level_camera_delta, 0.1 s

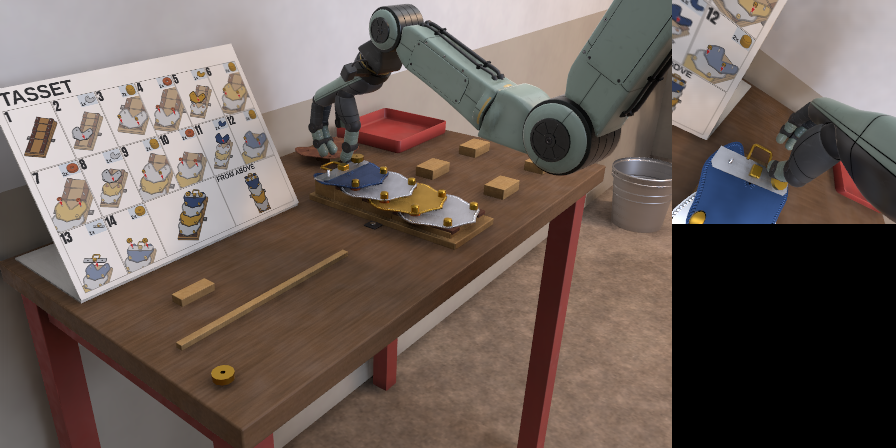R -2 407 1165, 1 100 -1, -68 1 73, 33, tips 25 30 149, 31 83 150, 8 82 150, -13 49 80. Base. Camera 1277, 0 43 90, 100 1 0

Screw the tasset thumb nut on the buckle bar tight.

R509500513500500500495t494505499i500500500m500500500r500500500 B500500500
